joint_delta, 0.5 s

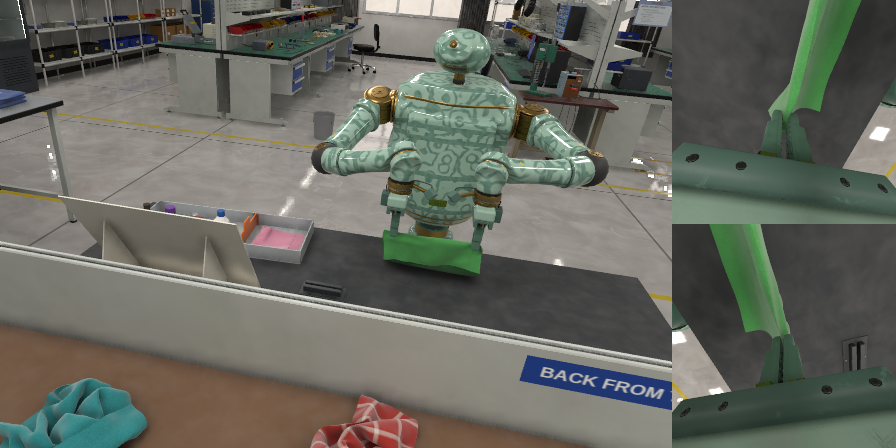R joints 73 25 -62 98 120 -139 27, 497 -115 936, 1 0 -100, 100 -1 1, 2. L joints 91 27 -85 95 119 -111 13, 502 103 939, 1 0 -100, -100 1 -1, 7. Torso joints 299. Base. Camera 1670 -57 1531, -88 -16 -45, -22 97 7

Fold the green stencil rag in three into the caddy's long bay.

R690555409619711517633498 L645544485637668460629497 B500500500
